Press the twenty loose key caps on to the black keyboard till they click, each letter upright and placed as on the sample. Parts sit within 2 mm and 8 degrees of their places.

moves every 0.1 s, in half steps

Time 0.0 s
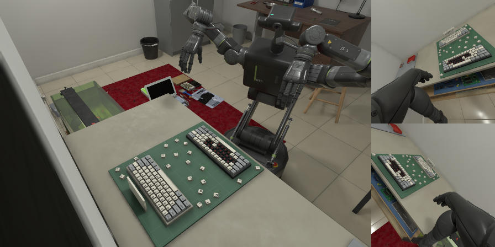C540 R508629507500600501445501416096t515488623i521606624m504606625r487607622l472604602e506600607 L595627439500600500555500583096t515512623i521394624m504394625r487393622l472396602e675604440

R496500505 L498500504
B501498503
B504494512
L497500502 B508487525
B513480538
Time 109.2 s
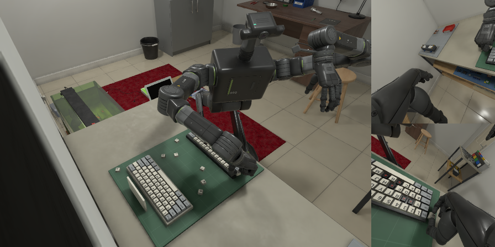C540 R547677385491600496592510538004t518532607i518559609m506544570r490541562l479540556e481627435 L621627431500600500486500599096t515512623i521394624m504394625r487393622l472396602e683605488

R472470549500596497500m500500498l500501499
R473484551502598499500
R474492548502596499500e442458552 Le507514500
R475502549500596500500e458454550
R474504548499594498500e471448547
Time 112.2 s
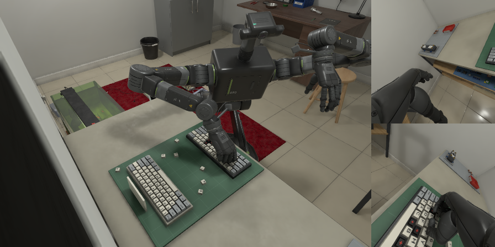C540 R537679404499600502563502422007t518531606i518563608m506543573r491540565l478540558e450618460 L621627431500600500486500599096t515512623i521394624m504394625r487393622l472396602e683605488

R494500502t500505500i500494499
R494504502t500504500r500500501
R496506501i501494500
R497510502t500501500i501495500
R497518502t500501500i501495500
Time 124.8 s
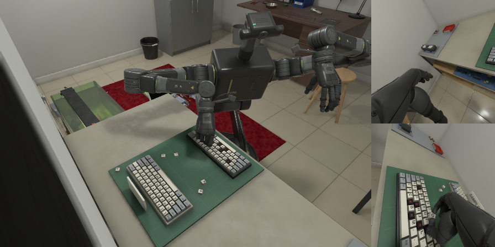C540 R523674421500600500488500401004t517532607i518559608m506544569r490540561l478539556e446623464 L621627431500600500486500599096t515512623i521394624m504394625r487393622l472396602e683606488

R545504483500598500500e654432375
R543512485500592500500e651448398
R538520487499582498500e641444431
R528522491499562498500e616448457
R515518493499542498500e583464474
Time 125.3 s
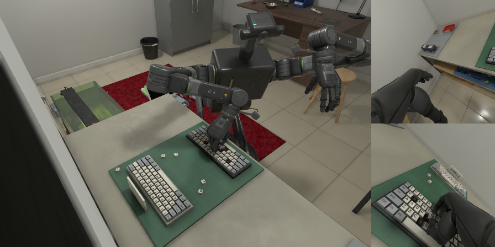C540 R533677417500600500427500432004t517532607i518559608m506544569r490540561l478539556e474608445 L621627431500600500486500599096t515512623i521394624m504394625r487393622l472396602e683605488

R506512498500520500500
R498508501500508500500
hold
R497502502
hold
R498502501500500497500
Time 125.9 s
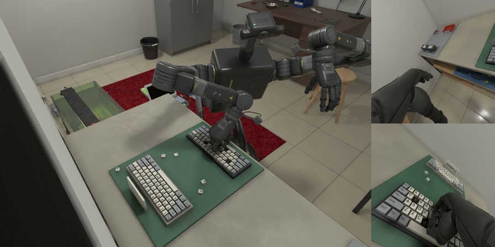C540 R534678416500600500421499439004t517532607i518559608m506544569r490540561l478539556e478607444 L621627431500600500486500599096t515512623i521394624m504394625r487393622l472396602e683605488

R496508501501500494500
R496514501500500493500
R494512502
R497508502
hold
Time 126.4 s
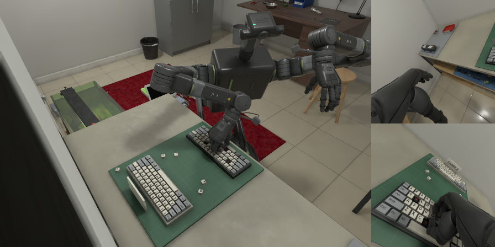C540 R534680416503600500421502439004t517532607i518559608m506544569r490540561l478539556e476608444 L621627431500600500486500599096t515512623i521394624m504394625r487393622l472396602e683605488

Rt500502499i500498499m500500499r500501499
Rt500501500i500499500m500500499r500500499
Rt500499500i500501500m500500501r500499500
Rt500498500i500502500m500500501r500500501
Ri500503500r500500501
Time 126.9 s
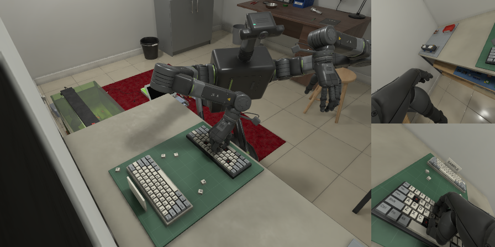C540 R534680416503600500421502439005t517531607i518560608m506544569r490540561l478539556e476608444 L621627431500600500486500599096t515512623i521394624m504394625r487393622l472396602e683605488

Rt500500499m500500502r500500502l500500502
R497500502t500501500m500500503r500500502
R497496502501500502500t500501500i500500499m500500504r500500502
R496492505501500504500r500500502l501500502
Rr500500502
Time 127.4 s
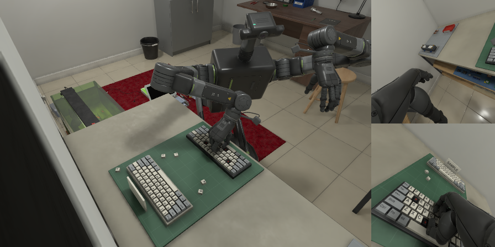C540 R534679417501600500421501439006t518531607i518562608m506543574r490540565l479539559e477608444 L621627431500600500486500599096t515512623i521394624m504394625r487393622l472396602e683605488

R496498505498500504500t500504500i500495500r500500502
Rt500505500
R497504502i501495500
R497506502i501495500
R497512502t500501500i501495500
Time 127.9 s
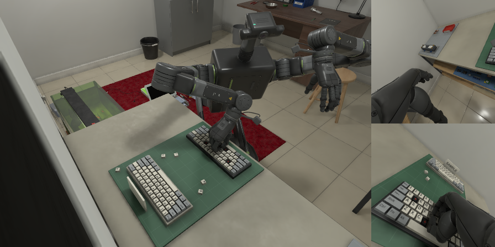C540 R534679417500600499421500439000t518536607i519555608m506543574r490540566l479539559e478608444 L621627431500600500486500599096t515512623i521394624m504394625r487393622l472396602e683605488

R497520502t500502500i500495500
R497526502t500503500
hold
R497518502t500503500
hold
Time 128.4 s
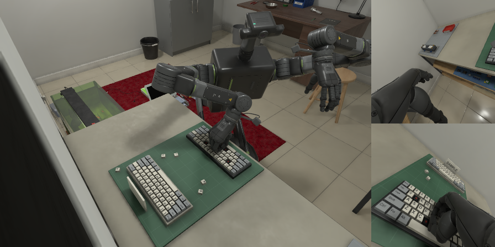C540 R534681417500600498421499439000t517539606i519552607m506543574r490540566l479539559e478609443 L621627432500600500486500599096t515512623i521394624m504394625r487393622l472396602e683605488

Rt500503501
R497516502t500498501i499505501
R497504502t500491502i498512501
R496488501503498500500t501487502i498516501
R492480493503490500500t501486503i498515502
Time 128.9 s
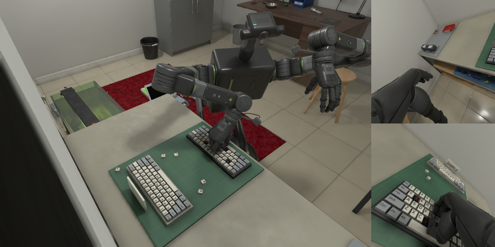C540 R534680416500600500421500439009t518530607i518564607m506544574r490540566l479539559e478609443 L621628431500600500486500599096t515512623i521394624m504394625r487393622l472396602e683606487

R485482484500480500500t500494500i499506501
R474492459500458500500t500501499i500498500e468504514
R462498436500434500500t500504499e439518526
R453500418500418500500i501497500e419532536
R448500412499410498500i500498500e416546541
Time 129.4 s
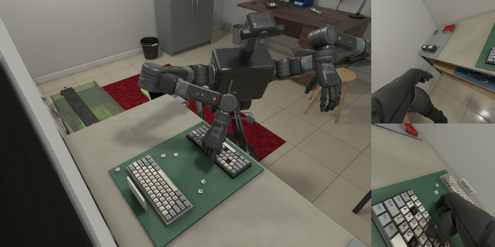C540 R527678403500600501456501410009t518530606i518565608m506544574r490540566l479539559e464611450 L621627431500600500486500599096t515512623i521394624m504394625r487393622l472396602e683605488

R445502408499408498500e426548541
R447504407497406500500e443548534
R451506412497412500500e468540517
R455510424497422500500e487530502
R466510443499442498500
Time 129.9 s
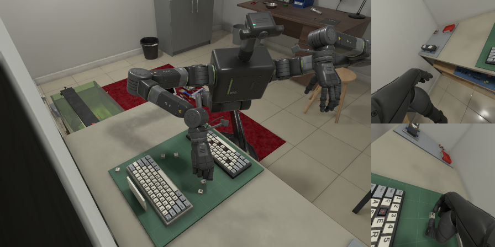C540 R516679383499600501526501403008t518530606i518564608m506543574r490540566l479539559e448623461 L621627431500600500486500599096t515512623i521394624m504394625r487393622l472396602e683606488

R478508464499462498500
R488504484499482498500
hold
hold
hold
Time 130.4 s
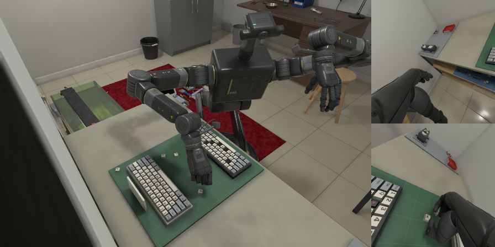C540 R514679380500600500537500407008t518530606i518564608m506543574r490540566l479539559e447625461 L621627431500600500486500599096t515512623i521394624m504394625r487393622l472396602e683606488

R498518501
R498534501
R498538501
R500530503t499501500i500497500
R498518501t500503500i501495500
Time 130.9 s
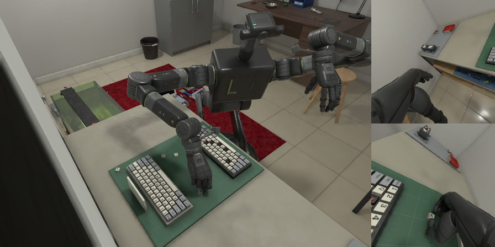C540 R514685380500600500537500407007t517531606i518562608m506543574r490540566l479539559e447627460 L621627431500600500486500599096t515512623i521394624m504394625r487393622l472396602e683606488

Rt500503500i501495500
Rt500503500i501495500
R497502502t500499500i500499500
Rt500501498i500498498m500500499r500500499l500500499
R498500504m500500497r500500497l500500498
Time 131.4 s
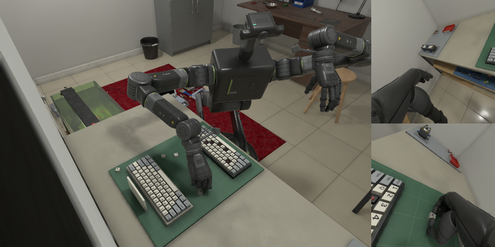C540 R514686379500600500537500407004t517532606i518559608m506544573r490540565l479539559e447627460 L621627431500600500486500599096t515512623i521394624m504394625r487393622l472396602e683606488

R501482517499510498500t500503499i500497499l500500497
R505464534499524498500m500500497r500500497
R511456564500548500500m500500497r500501498l500501498e515462496
R518462589501568502500e526452488
R522474609501582502500e539446475
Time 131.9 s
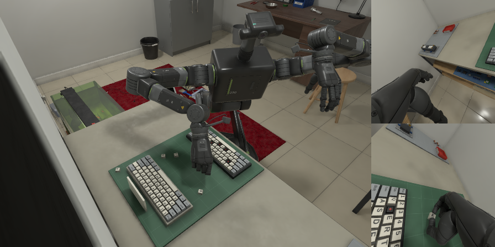C540 R518678392500600500503500400004t517532607i518559608m507544569r490541562l479540555e447623462 L621627432500600500486500599096t515512623i521394624m504394625r487393622l472396602e683605488

R523488616500588500500e557446459
R522496619500592500500e577438446
R522502619501592502500
R522506614501586502500
R521508600501576502500
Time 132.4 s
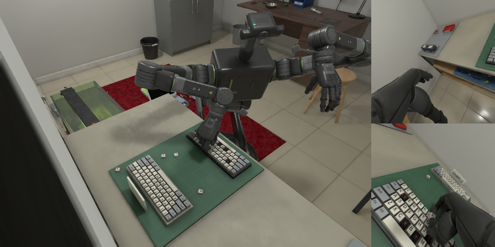C540 R524677419501600498437499423004t517532607i518559608m507544569r490541562l479540555e459611454 L621627431500600500486500599096t515512623i521394624m504394625r487393622l472396602e683606488

R513510576503558500500
R508508550503538500500
R502506526503518500500
hold
hold
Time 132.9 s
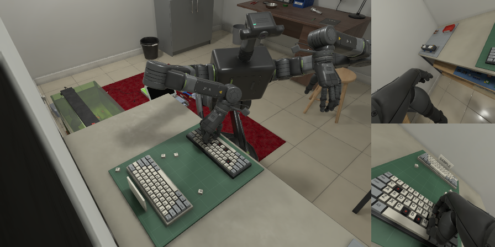C540 R526678428500600499420499439004t517532607i518559608m507544569r490541562l479540555e469608449 L621627431500600500486500599096t515512623i521394624m504394625r487393622l472396602e683605488

hold
R497510502503500498500
R497518502504500495500e514502489
R497518502
hold
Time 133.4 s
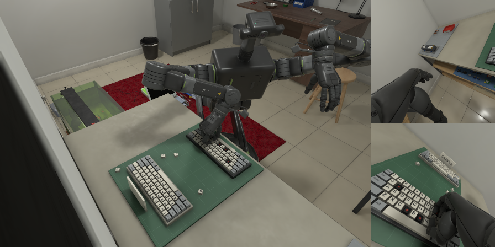C540 R526680428502600501420502440004t517532607i518559608m507544569r490541562l479540555e468609449 L621627431500600500486500599096t515512623i521394624m504394625r487393622l472396602e683605488

R497504502
Rt500502499i500498499r500500499
Rt500501500i500499500
Rt500499500i500501500r500500501
Rt500498500i500502500r500500501
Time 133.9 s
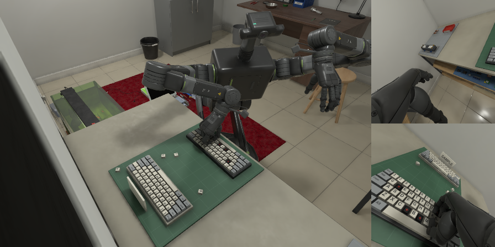C540 R526680428502600501420502439004t517532607i518559608m507544569r491541562l479540555e468609449 L621627431500600500486500599096t515512623i521394624m504394625r487393622l472396602e683605488

Rt500498500
Rt500499500
Rt500501500i500501500
R497498502t500501500
R495494504498500501500i499501500
R496494505500500503500i499502500m500500501r500500501l500500501
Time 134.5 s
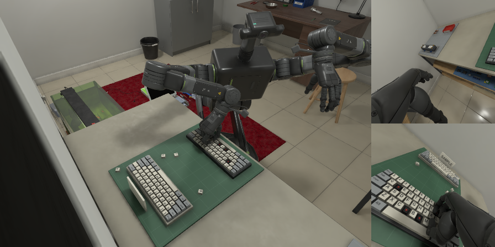C540 R525679428502600500420501439006t517531607i518561608m507544569r491541562l479540555e468608449 L621627431500600500486500599096t515512623i521394624m504394625r487393622l472396602e683605488

R496496505500500503500t500503499i500497500m500500506r500499504l500499504
Rt500506500i501495500
R497502502t500505500i501495500
R497506502t500503500i501495500
R497510502i500495500
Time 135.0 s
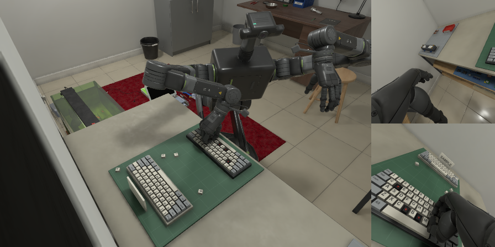C540 R525679428501600500420501439000t517537607i519556608m507543574r491540566l478539559e468608449 L621627431500600500486500599096t515512623i521394624m504394625r487393622l472396602e683605488

R497520502t500501500i500495500
R497526502t500502500
R497524502t500503500i500498500
Rt500503500
R498520504503500500500t500503501
